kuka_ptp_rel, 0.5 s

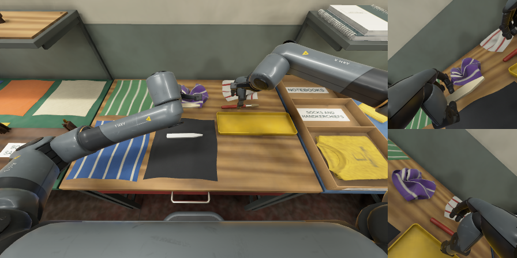R joints 60 74 -59 106 -119 61 -131, 582 -184 866, 0 0 -100, 100 5 0, 58, tips 17 9 124, 27 83 125, 6 85 124, -16 83 121. L joints 42 43 -53 126 21 -95 75, 534 65 874, 7 0 -100, -100 -6 -7, 8, tips 17 -28 107, 25 -61 109, 6 -44 65, -13 -41 59. Torso joints 559. Base. Head 0 55. Camera 122 0 1303, 57 0 -82, 0 -100 0

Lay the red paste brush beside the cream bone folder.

R: PTP_REL {A1 -1.24, A2 -2.14, A3 -1.05, A4 -6.80, A5 1.23, A6 -4.23, A7 -5.89}
R: GRIP(47.1)
R: SET_thumb({thumb_x 0.3, thumb_y 3.1, thumb_z 0.0})
R: SET_index({index_x -0.6, index_y -5.0, index_z 0.0})
R: SET_middle({middle_x 0.0, middle_y -4.9, middle_z 0.1})
R: SET_ring({ring_x 0.7, ring_y -5.4, ring_z 0.0})
L: PTP_REL {A1 -4.95, A2 -0.41, A3 -6.90, A4 6.35, A5 -8.17, A6 -2.75, A7 5.55}
L: GRIP(0.0)
SET_torso({t1 -1.0})
